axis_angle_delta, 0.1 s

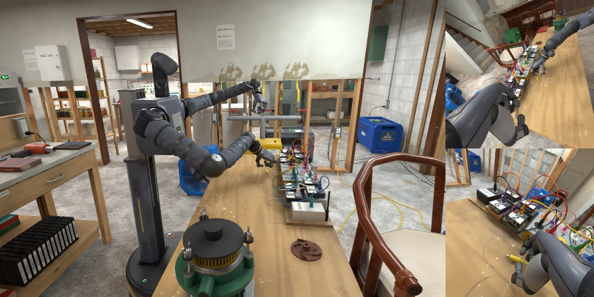R 558 82 36, -7 27 -96, 97 25 0, 8, tips 17 31 106, 18 63 108, 6 44 74, -10 40 66, -21 39 60. L 500 402 272, -22 -17 -96, -65 76 1, 8, tips 18 -30 106, 18 -64 108, 6 -43 74, -10 -40 66, -22 -39 59. Base. Camera 549 -1171 532, -16 94 -30, 99 16 -3

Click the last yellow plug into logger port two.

right position: 0.3 0.1 -0.6; rotation: -0.02 0.02 1.00 0.5; gripper: 1.2; thumb: 0.0 -0.3 0.0; index: 0.0 0.2 0.0; middle: 0.0 0.0 0.0; ring: 0.0 0.0 0.0; little: -0.1 0.0 0.0
left gripper: 0.8; thumb: 0.0 0.0 0.1; index: 0.0 0.0 0.0; middle: 0.0 0.0 0.0; ring: 0.0 0.0 -0.1; little: 0.0 0.0 0.0
base: 0.0 0.0 0.0
